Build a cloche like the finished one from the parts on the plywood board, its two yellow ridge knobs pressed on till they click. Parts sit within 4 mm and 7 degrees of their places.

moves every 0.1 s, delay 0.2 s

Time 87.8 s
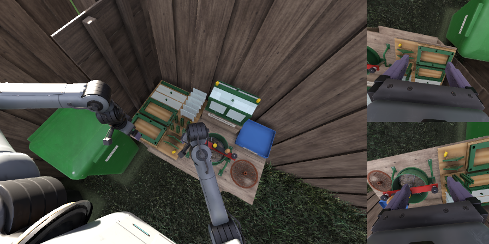C566 R510680292500600500413500548094e532648207 L432667306500600500413500548094e366569295

hold
R500497500 L500497500
R500490500e500491500 L500490500e500491500
R500483500e500482500 L500484500e500482501
R500482501e500479499 L500482501e501479501
R500487500e500484499 L500486500e501485501
R500493500 L500493499e500493500
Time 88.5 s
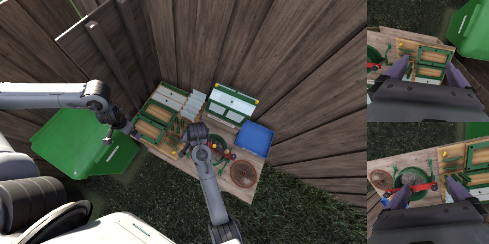C567 R514672291500600500412500547094e537642207 L436660304500600500412500547094e370563292

hold
hold
hold
hold
R507502493500501500460 L502505491
R516504485500502500460 L503512480
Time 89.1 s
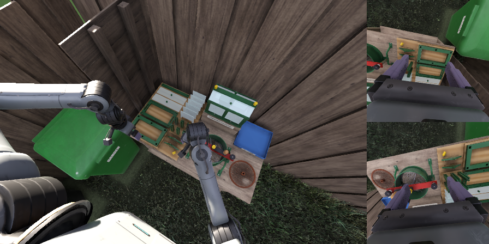C566 R513678295500600500412500548094e536646211 L435665308500600500412500547094e369567297

R526507476500503500460 L505519468
R531508471500504500460 L506523463
R534509469500505500460 L507525459e512516510
R534509469500505500471 L508525458e514520512
R534508469500505500500 L507525458e517521513
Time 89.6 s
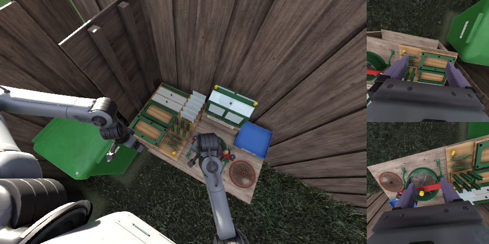C566 R525681284500600500415500552056e540649200 L437674294500600500412500547094e372570300

R534508469499504500500 L507524459e518527510
R534509469499504500500 L507524459e520531509
R534509469500505499500 L507525459e520534506
R534508470500505499500 L507525460e519537502
R534508469500504500500 L506523461
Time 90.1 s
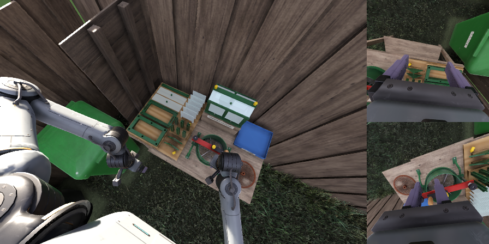C566 R544686267499600500420500560034e544651181 L442688271500600500412500547094e382584306

R534509469500504500500 L505518469
R534509470500505499500 L504512478e509521496
R533508470500505499500 L502506490
R533508470500504500500 L500502497
R533509470500504500500
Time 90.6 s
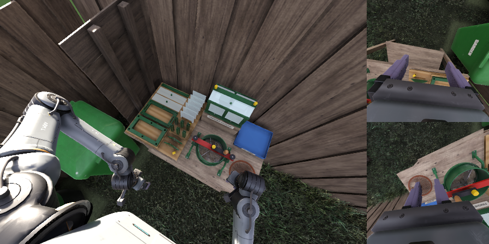C566 R563690250500600500425500567034e541649165 L444698254500600500412500547094e391601306

R532509471499505500500
R526506476499504500500
R518504485500502499500
R508502493500501499500
R502501498
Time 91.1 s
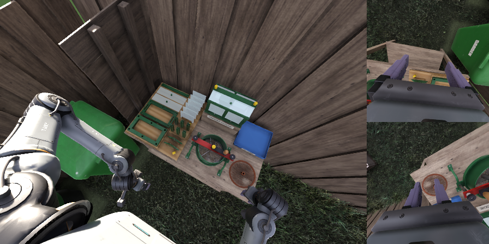C566 R579694236499600500431499572034e532648160 L444698254500600500412500547094e391601306

hold
R500500500
hold
B501505502
B503513506
